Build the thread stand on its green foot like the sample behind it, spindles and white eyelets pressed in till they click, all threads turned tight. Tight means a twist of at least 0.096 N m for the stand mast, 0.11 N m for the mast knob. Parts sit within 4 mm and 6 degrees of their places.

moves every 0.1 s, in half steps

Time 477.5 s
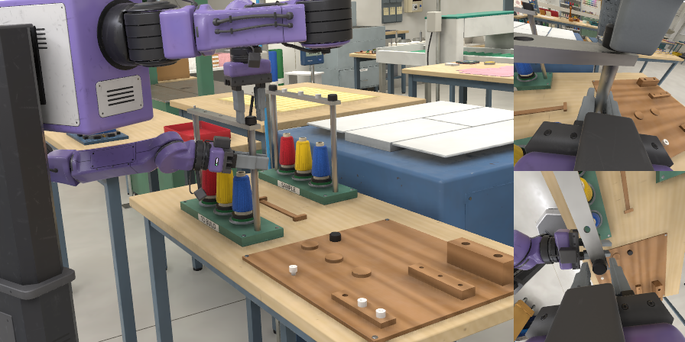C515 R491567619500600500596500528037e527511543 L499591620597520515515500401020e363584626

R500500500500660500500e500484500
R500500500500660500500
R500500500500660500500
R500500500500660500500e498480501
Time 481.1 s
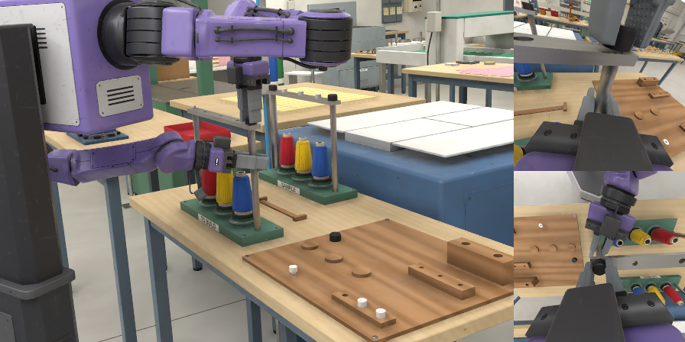C515 R491567619499600500432499573024e526519543 L499591620597520515515499401020e363584626

R500498500500340500500
R500498500500338500500e497524505
R500498500499338498500
R500498500500338500500
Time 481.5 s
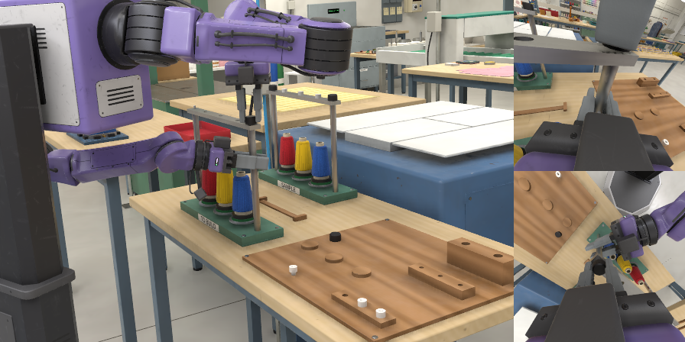C515 R491567619499600500400499501024e526523543 L499591620597520515515500401020e363584626

R500498500500340500500e495530504
R500498500502340499500
R500498500502364499500
R500498500500408500500
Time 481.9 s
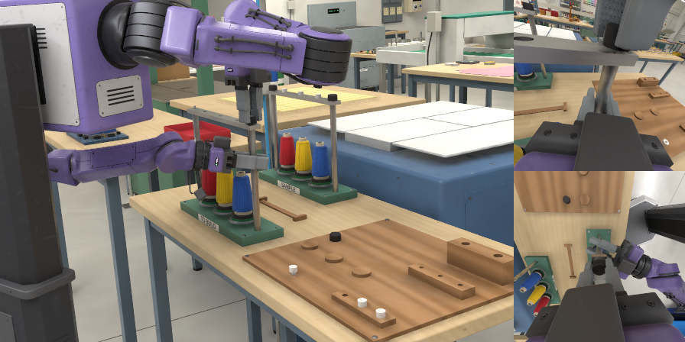C515 R491567619500600500430499429024e525527544 L499591620597520515515500401020e363584626

hold
hold
hold
hold
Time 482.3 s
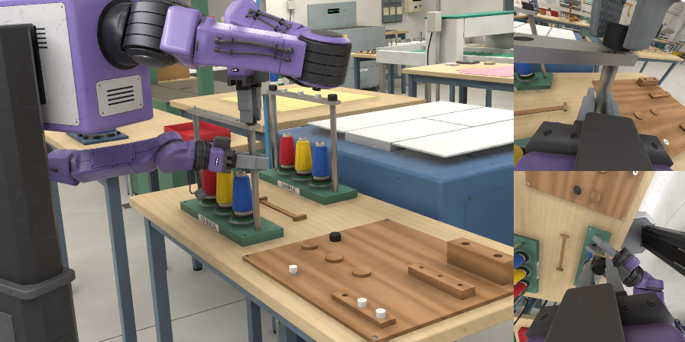C515 R491567619499600499446499416024e525528544 L499591620597520515515500401020e363584626

R500498500502498499500
hold
hold
hold
R500498500500500500513
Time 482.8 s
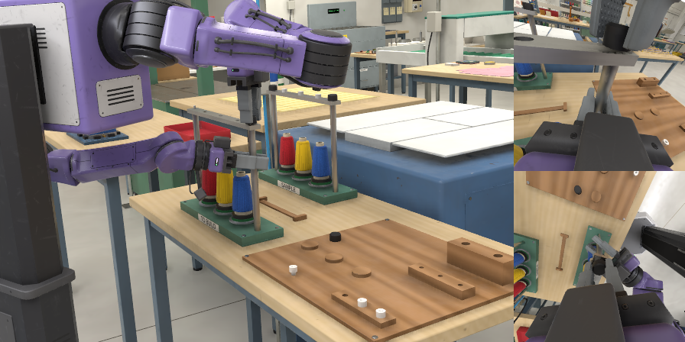C515 R491567619500600499447499415024e525528544 L499591620597520515515500401020e363584626

hold
hold
hold
R500500500500524500500
R500500500500568500500e502492499
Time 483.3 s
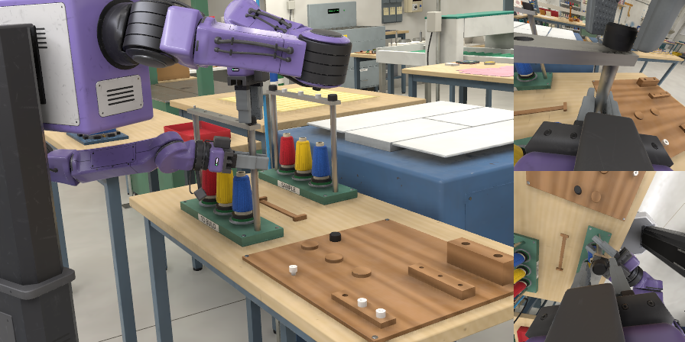C515 R491566619500600499446499416037e525527544 L499591620597520515515499401020e363584626

R500500500500612500500
R498500501500640500500
R498500501500654500500e503474500
R498500501500658500500
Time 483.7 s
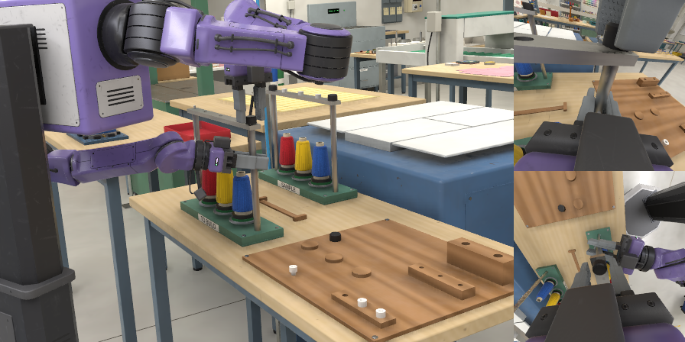C515 R491567619499600500408499461037e526524543 L499591620597520515515500401020e363585626

R500500500500660500500
R500500500500660500500e502478499
R500500500500660500500
R501500502500660500500
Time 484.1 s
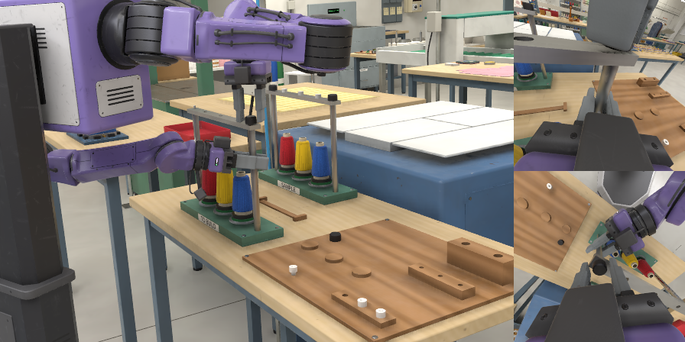C515 R491567619499600500408499540037e526521543 L499591620597520515515500401020e363584626

R501500502500660500500e502478499
R501500502500660500500
R500500500500660500500
R500500500500660500500e502478496
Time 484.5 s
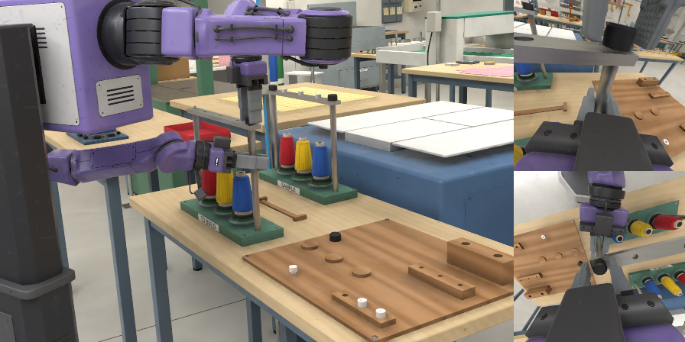C515 R491567619500600500466499594037e527517543 L499591620597520515515500401020e363584626

R500498500500660500500
R498498501500662500500e501482502
R498500501500662500500
R498500501500662500500
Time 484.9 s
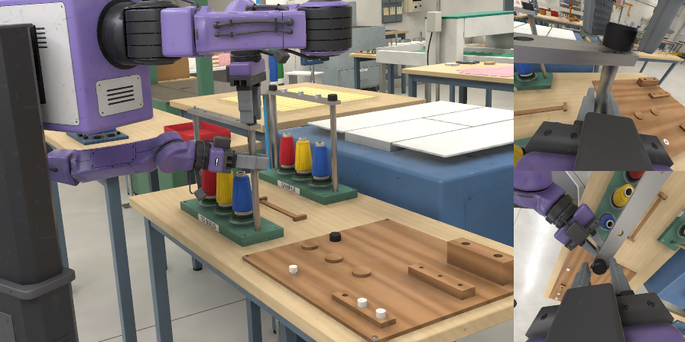C515 R491567619500600501545499589037e527514542 L499591620597520515515500401020e363584626

R500500500500660500500e500480503
R500500500500660500500
R500500500500660500500
R500500500500660500500e500480500
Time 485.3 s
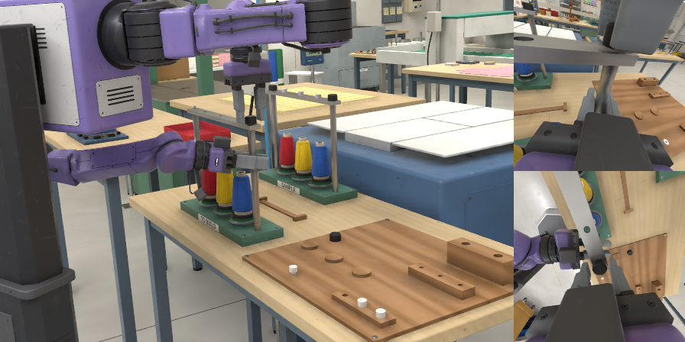C515 R491567619501600500596499528037e527511543 L499591620597520515515500401020e363584626

R500500500501660502500
R500500500501660502500e499484498
R500500500501660502500
R500498500500660500500e498482504
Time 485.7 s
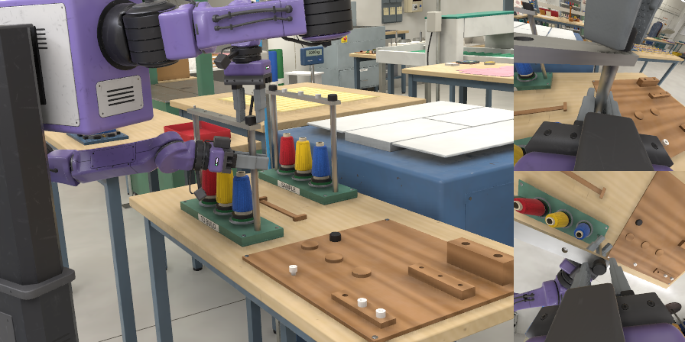C515 R491567619500600500586500450037e526508543 L499591620597520515515500401020e363585626

R500498500500660500500
R498500501500662500500
R500500500500638500500e498482501
R500500500500594500500
